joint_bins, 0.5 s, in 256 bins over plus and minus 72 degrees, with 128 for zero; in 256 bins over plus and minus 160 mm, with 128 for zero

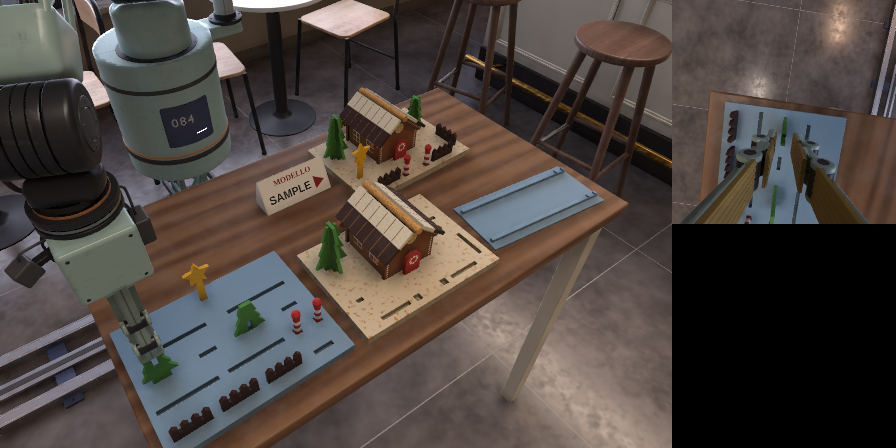R joints 22 44 91 0 44 -113, 812 -322 122, 0 0 -100, -100 -2 0, 23. Torso joints 152. Base. Camera 1289 -323 723, -59 40 -70, 57 82 -1

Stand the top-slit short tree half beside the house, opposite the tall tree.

128 132 130 128 122 128 34 128 128 128 128
